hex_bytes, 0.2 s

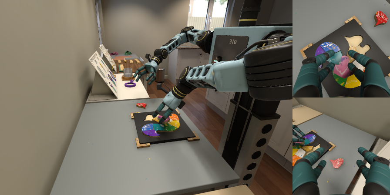R -22 263 850, -52 57 -63, -77 0 64, 79, tips 19 -48 131, 19 48 131, -19 48 131, -19 -48 131. L 64 349 586, -47 86 21, 42 1 91, 31, tips 19 24 131, 19 -24 131, -19 -24 131, -19 24 131. Base. Camera 422, 0 41 91, 100 -1 0

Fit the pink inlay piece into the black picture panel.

80080080080080080049A8008008008008008008008008008008008008AB9038646C3807A26B7D80080080080080080080080080080080080C800800800
